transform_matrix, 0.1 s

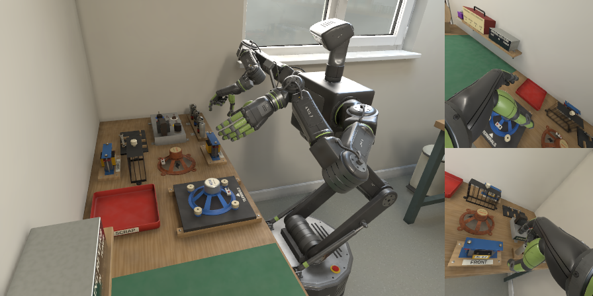R 413 -214 195, 26 0 -97, 89 -38 24, 46, tips 15 5 123, 15 90 124, 6 44 74, -10 40 65, -21 38 58. L 498 173 322, 66 -51 -56, -61 -79 1, 96, tips 15 12 123, 21 -106 124, 4 -106 125, -13 -107 122, -28 -104 102. Base. Camera 751 971 698, -25 -84 -49, -96 28 2
right matrix: 0.370 0.892 0.261 0.413 0.924 -0.383 0.000 -0.214 0.100 0.241 -0.965 0.195; gripper: 0.046; thumb: 0.015 0.005 0.123; index: 0.015 0.090 0.124; middle: 0.006 0.044 0.074; ring: -0.010 0.040 0.065; little: -0.021 0.038 0.058
left matrix: 0.445 -0.607 0.658 0.498 -0.333 -0.795 -0.507 0.173 0.831 0.007 -0.556 0.322; gripper: 0.096; thumb: 0.015 0.012 0.123; index: 0.021 -0.106 0.124; middle: 0.004 -0.106 0.125; ring: -0.013 -0.107 0.122; little: -0.028 -0.104 0.102
base: 0.000 0.000 0.000

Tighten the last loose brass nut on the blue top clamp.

right matrix: 0.367 0.886 0.283 0.409 0.924 -0.383 0.000 -0.214 0.108 0.262 -0.959 0.206; gripper: 0.047; index: 0.015 0.089 0.124; middle: 0.006 0.044 0.073; little: -0.021 0.039 0.059
left matrix: 0.447 -0.607 0.657 0.499 -0.334 -0.795 -0.507 0.173 0.830 0.007 -0.558 0.322
